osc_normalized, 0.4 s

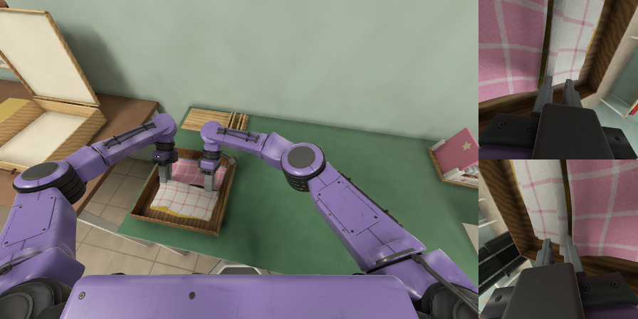R 430 117 59, -56 12 -82, 80 -17 -58, 20. L 467 296 60, -57 13 -81, -79 17 59, 20. Base. Head 0 55. Camera 122 0 683, 57 0 -82, 0 -100 0

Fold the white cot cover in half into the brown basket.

[0.109, -0.023, 0.203, -0.056, -0.257, 0.013, 0.57, 0.101, -0.019, 0.200, -0.045, -0.257, 0.017, 0.57, 0.000, 0.000, 0.000, 0.000, 0.000]
